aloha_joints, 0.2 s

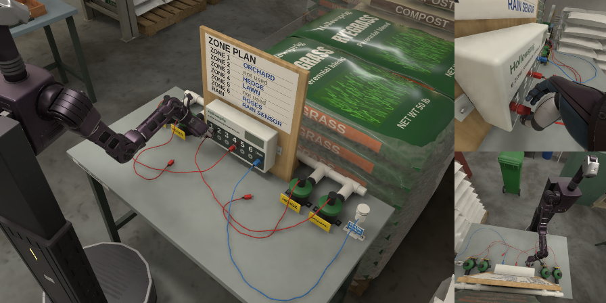R joints 22 0 13 83 -42 -78 105, 542 -338 132, 53 -10 -84, -28 -96 -6, 26, tips 10 21 104, 18 59 105, 4 59 105, -9 35 49, -18 34 44. Torso joints 833. Base. Camera -535 -975 1232, 64 32 -70, 45 -89 0
[0.380, -0.007, 0.223, 1.447, -0.733, -1.357, 1.831, 0.32, 0.010, 0.021, 0.104, 0.018, 0.059, 0.105, 0.004, 0.059, 0.105, -0.009, 0.035, 0.049, -0.018, 0.034, 0.044, 0.833, 0.000, 0.000, 0.000]

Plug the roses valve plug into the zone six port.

[0.265, -0.064, 0.212, 1.674, -0.732, -1.416, 1.731, 0.35, 0.012, 0.019, 0.104, 0.020, 0.060, 0.105, 0.005, 0.060, 0.105, -0.009, 0.034, 0.054, -0.017, 0.033, 0.048, 0.832, 0.000, 0.000, 0.000]
